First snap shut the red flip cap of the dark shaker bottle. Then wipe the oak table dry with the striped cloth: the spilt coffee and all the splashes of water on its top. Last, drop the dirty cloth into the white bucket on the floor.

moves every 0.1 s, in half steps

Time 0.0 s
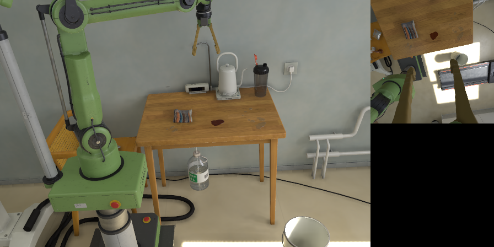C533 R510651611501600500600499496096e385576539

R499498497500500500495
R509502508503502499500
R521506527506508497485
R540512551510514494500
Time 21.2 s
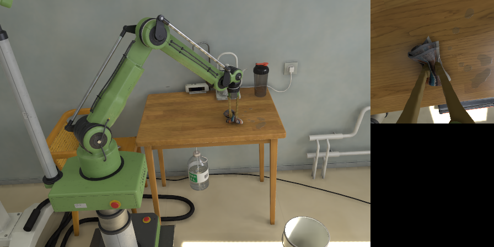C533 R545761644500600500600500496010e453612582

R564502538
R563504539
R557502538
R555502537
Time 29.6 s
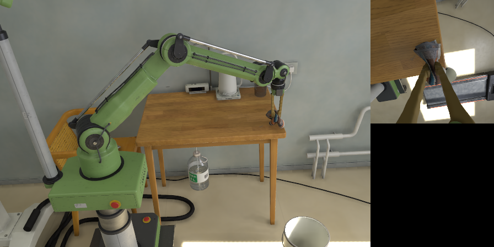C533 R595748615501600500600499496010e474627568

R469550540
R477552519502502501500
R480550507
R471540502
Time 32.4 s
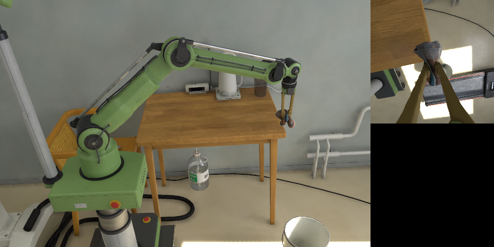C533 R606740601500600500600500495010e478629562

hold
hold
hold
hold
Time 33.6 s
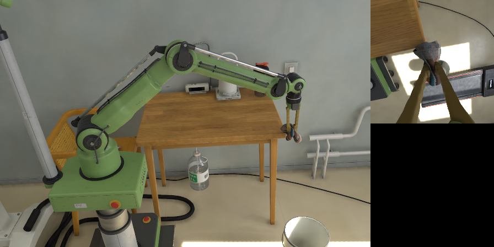C533 R610753582505600500600495496010e480631555

R516558410499500495500
R514558409500500493500
R514558409500500493500
R516556410500500493500
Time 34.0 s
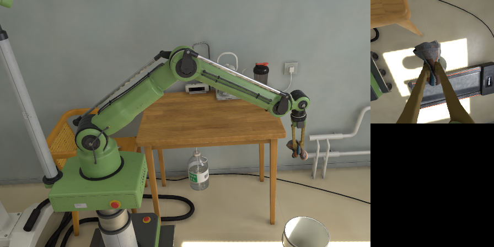C533 R613765563509600500599491496010e484635547

R517558408497500494500
R517558408497502494500
R516556410500502493500
R516560410500500493500
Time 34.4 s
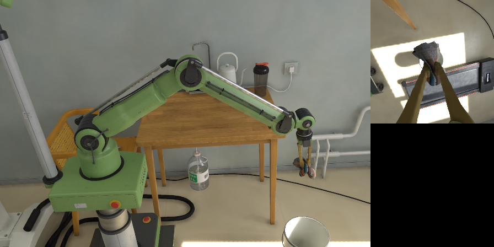C533 R616777546513599500599487495010e489642539

R516562414500500493500
R514570420500500493500
R512578428499500490500
R510586439499500490500
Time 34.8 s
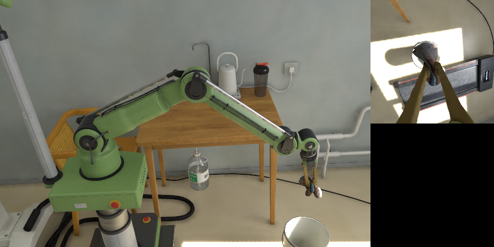C533 R620794528519598500598481496009e493651531

R510592455498500487500
R508598470499500486500
R505600484499500486500
R502600492499500486500
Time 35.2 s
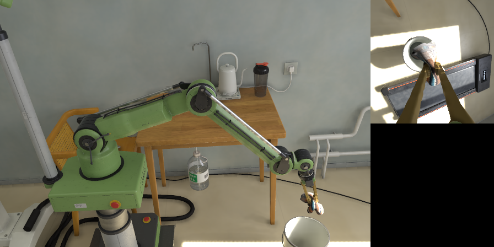C533 R621815522528596499596472496009e498664527

R502602497499500486500
R501598498498500487500
R501580498499500490500
R500556500500500493500
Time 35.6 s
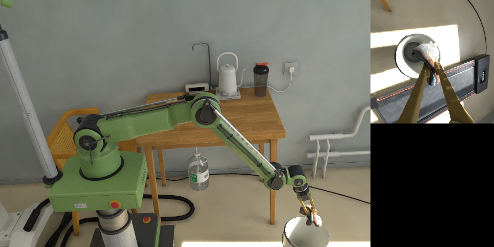C533 R621834522536593498593464496009e501679527

R500528500
R500510500
hold
R499498497501500498500
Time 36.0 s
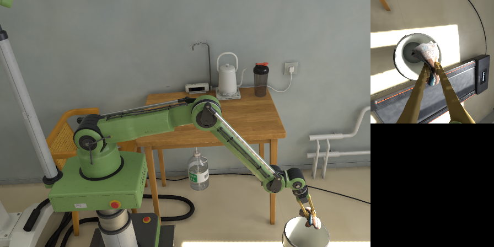C533 R621837522537593498593463496009e502682527

hold
hold
hold
hold
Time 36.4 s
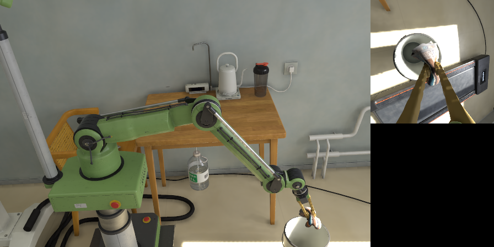C533 R621837522537593499593463496009e502682527

hold
hold
hold
hold
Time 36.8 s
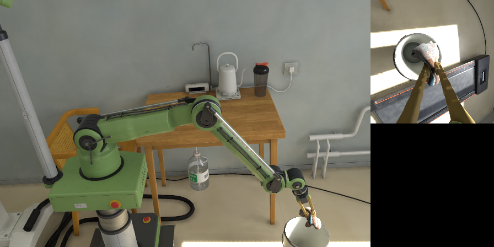C533 R621837522537593499593463496009e502682527

hold
hold
hold
hold
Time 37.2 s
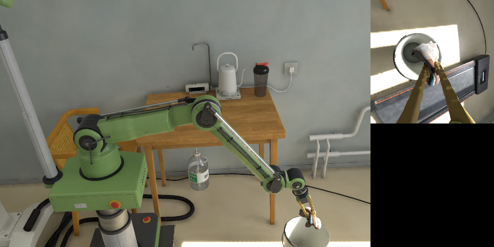C533 R621837522537593499593463496009e502682527

hold
hold
hold
hold
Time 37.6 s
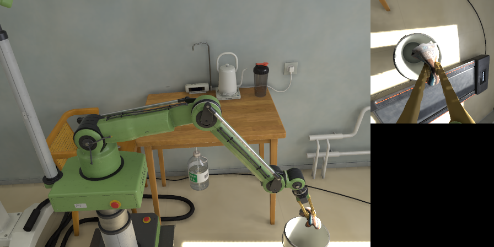C533 R621837522537593499593463496009e502682527

hold
hold
hold
hold
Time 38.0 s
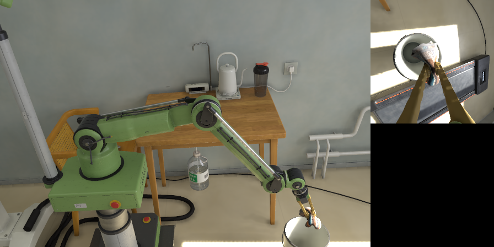C533 R621837522537593499593463496009e502682527

hold
hold
hold
hold
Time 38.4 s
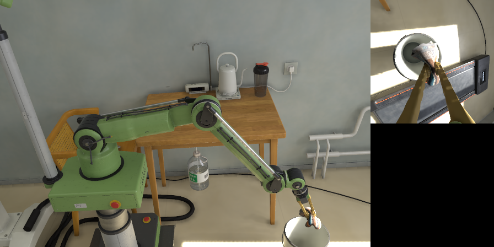C533 R621837522537593499593463496009e502682527

hold
hold
hold
hold
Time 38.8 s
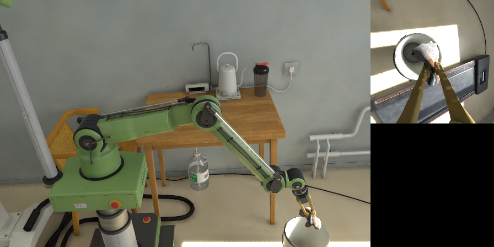C533 R621837522537593499593463496009e502682527

hold
hold
hold
hold
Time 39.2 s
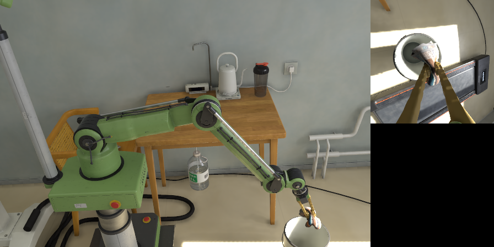C533 R621837522537593499593463496009e502682527

hold
hold
hold
hold
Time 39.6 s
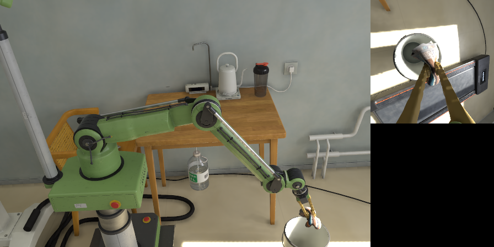C533 R621837522537593499593463496009e502682527

hold
hold
hold
R500500500500500500540
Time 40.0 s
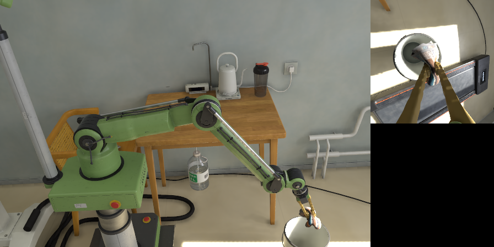C533 R621837522537593499593463496009e502682527

R500500500500500500540
R501498498500500500540
R501498498501500498539
hold
